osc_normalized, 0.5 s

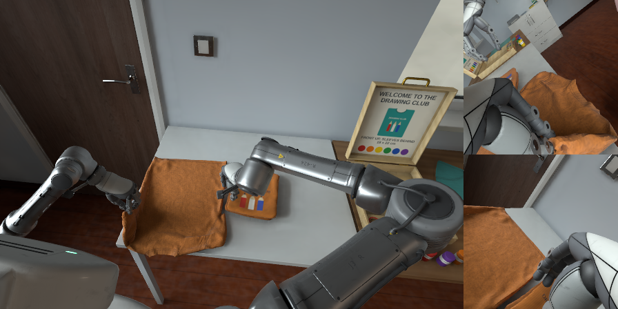R 547 -171 191, 8 4 -100, 89 45 9, 41, tips 14 22 134, 25 79 136, 6 80 135, -11 80 131. L 476 159 111, 0 -9 -100, -3 100 -9, 0, tips 17 -41 135, 26 -53 135, 6 -54 135, -11 -52 132. Base. Camera 25 -224 863, 71 7 -70, 13 -99 4

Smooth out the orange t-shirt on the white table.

[0.000, -0.002, 0.000, 0.000, 0.000, 0.000, 0.20, 0.000, 0.000, 0.000, 0.000, 0.000, 0.000, 0.000, 0.000, 0.000, 0.000, 0.000, 0.000, 0.018, -0.268, -0.010, 0.287, 0.009, -0.001, 1.00, 0.000, 0.000, 0.000, 0.000, 0.000, 0.000, 0.000, 0.000, 0.000, 0.000, 0.000, 0.000, 0.000, 0.000, 0.000]
